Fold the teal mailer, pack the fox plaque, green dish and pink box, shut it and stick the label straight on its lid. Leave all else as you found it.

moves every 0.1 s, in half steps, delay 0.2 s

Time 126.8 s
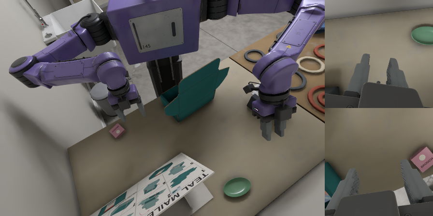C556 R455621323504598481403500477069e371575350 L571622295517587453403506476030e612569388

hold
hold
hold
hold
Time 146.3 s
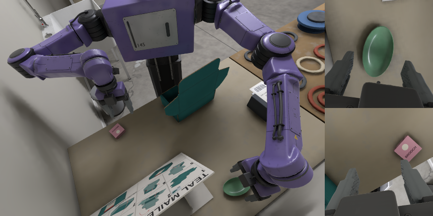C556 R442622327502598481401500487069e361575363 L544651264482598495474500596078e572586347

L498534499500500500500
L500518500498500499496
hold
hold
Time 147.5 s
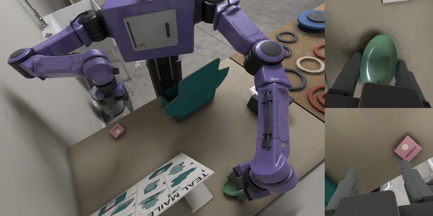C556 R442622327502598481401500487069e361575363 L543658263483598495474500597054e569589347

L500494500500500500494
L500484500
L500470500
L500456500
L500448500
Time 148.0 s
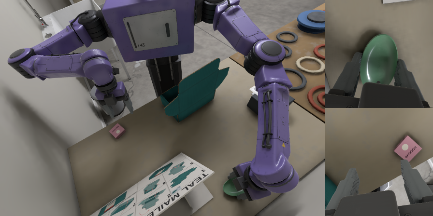C556 R442622327502598481401500487069e361575363 L543656263482598495474500597054e570588347

L499448502
L500462500
hold
hold
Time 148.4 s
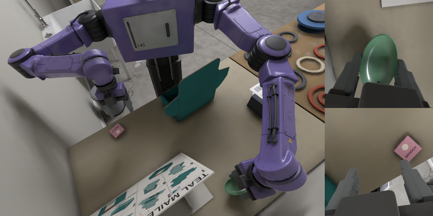C556 R442622327502598481401500487069e361575363 L543648263483598495474500597054e572584347

hold
L499454502e508486502
L498408504e515468506
L499374511e523452508
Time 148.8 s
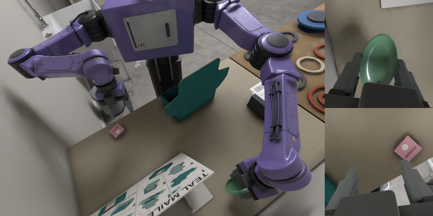C556 R442622327502598481401500487069e361575363 L543646263483598495474500597054e572583347

L498376524e528450511
L498400554502500501500e555460529
L500430577e571472545
L500462568e558486540
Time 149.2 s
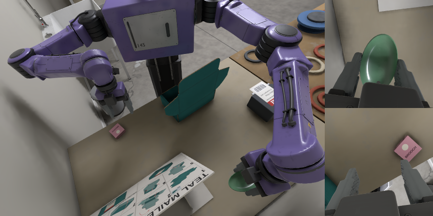C556 R442622327502598481401500487069e361575363 L542625265483598495474501597054e578575349

hold
hold
L497502501
hold
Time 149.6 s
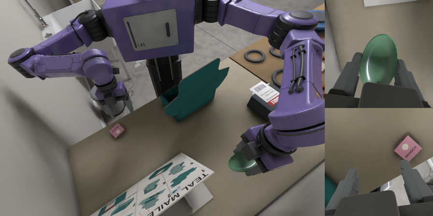C556 R442622328502598481401500487069e361575363 L543618275482598495474500597054e585573354

B499500501
B493500507
B481500520
L503496504 B468499534
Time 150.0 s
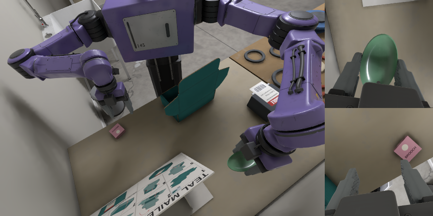C556 R442622327502598481401500486069e362575363 L542619276482598496474500597054e586573356

L505494512 B456498546
R503494511 B447497555
R503496506 L502496508 B440497561
B437497564
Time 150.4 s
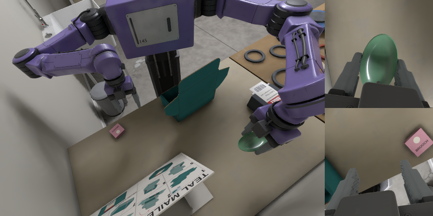C556 R453622338504598482403500475069e370575366 L558619299483598494463499593054e593573389

L497498501 B437496565
B441497563
B447497555
B456498545
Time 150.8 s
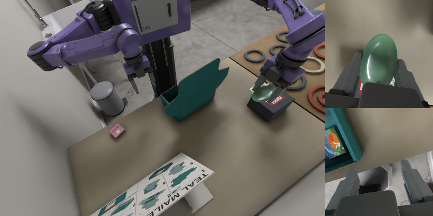C556 R468622363508598483410500457069e381575372 L579619344484598490446500584054e595573438

B467499534
L498502492 B480499519
R498504492 L498504490
L499504488
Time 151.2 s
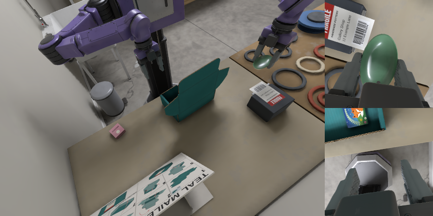C556 R474621380510598483416499446069e386575377 L587618375486598488436500577054e592573465

L500504491
hold
hold
hold
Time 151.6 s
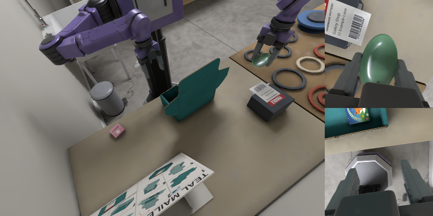C556 R474622379510598484416500446069e386575377 L587619374486598489436499577054e592573465

hold
hold
hold
hold
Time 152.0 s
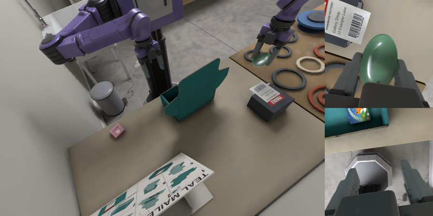C556 R474622380510598484416500446069e386575377 L587619375486598488436500577054e592573465

hold
L471504516500482500500
L439512533500464500500
L406520547500446500500
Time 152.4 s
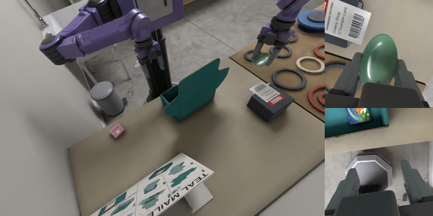C556 R474622380510598484416500446069e386575377 L587619375486598488435500576054e592573466

L389522554500436500500e518496543
L376526549500430500500e508494523
L368528538499428502500e500492500
L366530517501426503500e484486462
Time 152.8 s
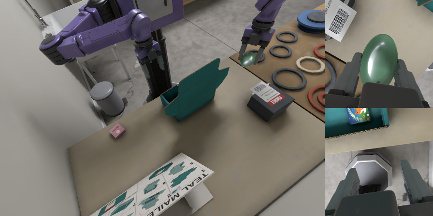C556 R474622380510598484416500446069e386575377 L571622383491598484414501551054e596572474

L366530496501426503500e469482431
L370528471500426500500e453482406
L374528451500428500500e433480389
L382526432498428499500e414484381
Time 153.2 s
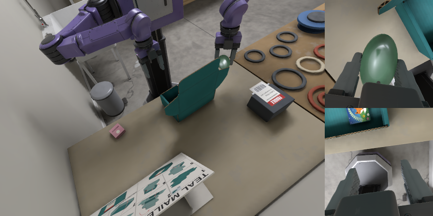C556 R474622380510598484416500446069e386575377 L547628385499598482400500507054e591569464

L391526423497428501500e400486385
L406522422497434501500e400490403
L423516432497444501500e407496423
L451510456497464501500
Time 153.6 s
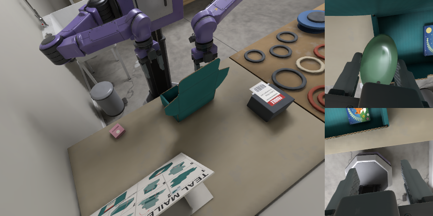C556 R474622379510598484416500446069e386575377 L526633373508598483407501464054e575566443

hold
L497500494
hold
hold
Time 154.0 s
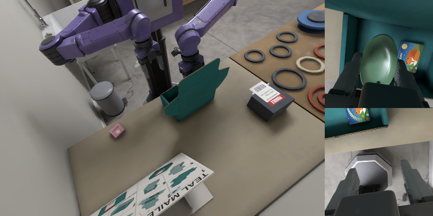C556 R474622379510598484416500446069e386575377 L518634366511598484416500445054e567566437

L500528500
L500554500
L500576500e493538492
L500576500e495546493
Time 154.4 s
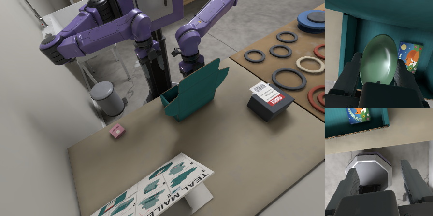C556 R474622380510598484416500446069e386575377 L518637366511598484416500445054e566568437

L502574501502500501500
L501566503
L500550500
L499536502500500500511
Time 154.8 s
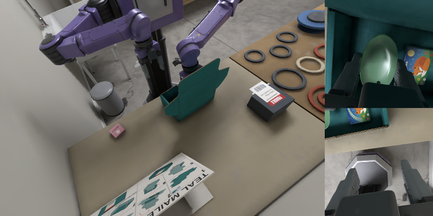C556 R474622380510598484416500446069e386575377 L518651366510598485416500445054e565576436

L500518500
hold
hold
hold
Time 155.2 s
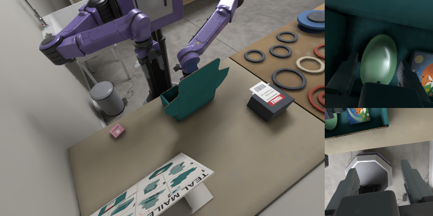C556 R474622379510598484416500446069e386575377 L518657366511598485416501445065e564578435

hold
R476512478500498500503 L500482500e508496506
R452524454500494500505 L500460500e507484504
R425536428500490500500 L500434500e513470505
R411542416500490500500 L497418501e511456508
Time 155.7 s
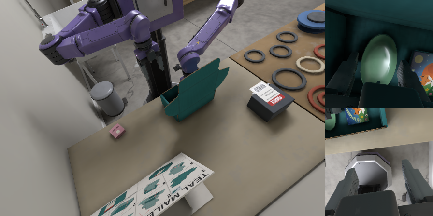C556 R471623376510598484417500445074e382576379 L518654366510598485416500445065e565577436

R403546409500488500500 L498406499e508452506
R402546409500488500505 L505408503500500500500e510450510
R403546409500488500500 L536434517e535462528
R403546409497488501500 L571468533e558480545
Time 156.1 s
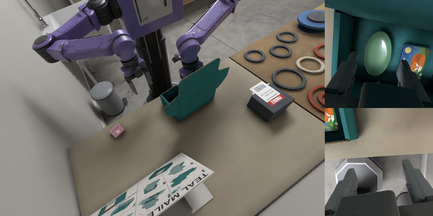C556 R455631360512598486421501439079e367578390 L518638366510598484416500445065e567569437

R402540407497488501500 L594492546e573494559
R403532405497488501500 L602500548e573502567
R402524404500488500500 L602502550e569502571
R402522407500488500500 L595502547e561502572
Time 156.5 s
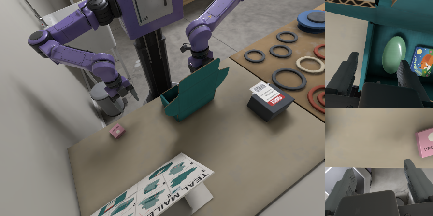C556 R437639344513598486426500433079e360577397 L532634373510598484416500445065e578566446

R418536424500490500500 L566502533e538500548
R443550446497492501500 Le517500523
R469542472
R488524489
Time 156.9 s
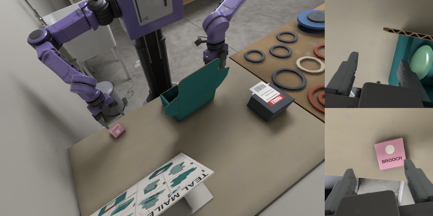C556 R422645329514598487430501428079e359578398 L545634379510598484416500445065e586566456

hold
R502500501500500500500
hold
hold
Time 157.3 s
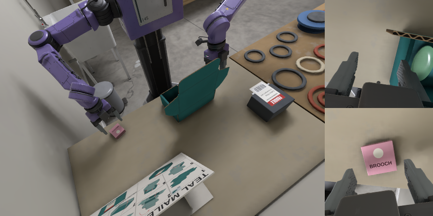C556 R421648328514598487431500428079e360578398 L545634379510598485416500445065e586566456

R510516485500496500500
R519534474500492500500
R519548478
R511550488500496500496
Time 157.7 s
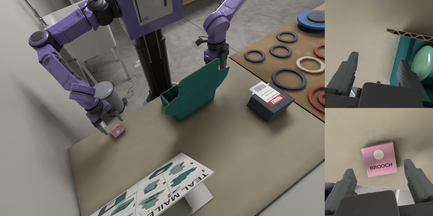C556 R422650326514598487432500426079e362580396 L545634379510598484416500445065e586566456

R504536497
R499520502500500500496
hold
hold
